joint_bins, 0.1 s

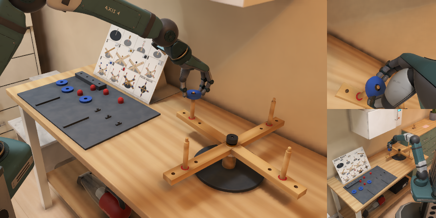R joints 60 26 92 26 1, 385 -535 187, 1 1 -100, 48 -88 0, 44, tips 15 16 124, 24 74 126, 6 75 126. Torso joints 474. Base. Camera -559 -531 655, 87 9 -49, 11 -99 1

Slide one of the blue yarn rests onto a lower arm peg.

128 129 128 127 128 79 128 128 128 128 128 128 128 128 128 128 128 128 128
